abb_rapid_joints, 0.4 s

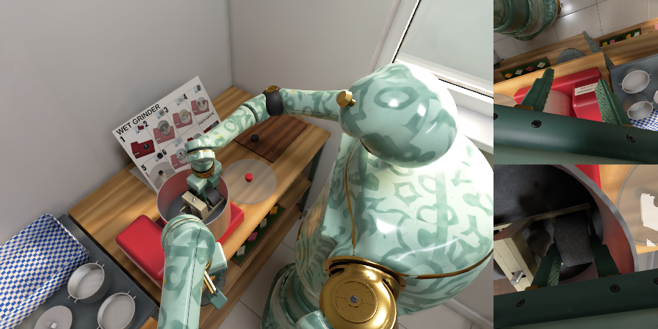R joints 73 18 -85 85 -142 106 51, 467 -61 158, -1 0 -100, -31 -95 0, 40. L joints 70 58 -56 134 144 -139 78, 325 240 311, 1 1 -100, 75 66 1, 58. Torso joints 446. Base. Camera 165 386 968, 21 -58 -78, -94 -34 0
T_ROB_R: MoveAbsJ [73.5,18.3,-84.7,85.0,-141.7,106.3,50.6], vmax, fine, tool0;
T_ROB_R: g_MoveTo 39.6;
T_ROB_L: MoveAbsJ [69.8,57.7,-56.3,134.4,143.9,-139.3,77.8], vmax, fine, tool0;
T_ROB_L: g_MoveTo 57.6;
Set_torso [446.3];
Set_base [0.0,0.0,0.0];

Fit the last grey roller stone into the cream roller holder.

T_ROB_R: MoveAbsJ [73.1,18.2,-84.9,84.8,-142.0,106.0,50.8], vmax, fine, tool0;
T_ROB_R: g_MoveTo 54.6;
T_ROB_L: MoveAbsJ [69.8,57.7,-56.3,134.3,143.9,-139.3,77.8], vmax, fine, tool0;
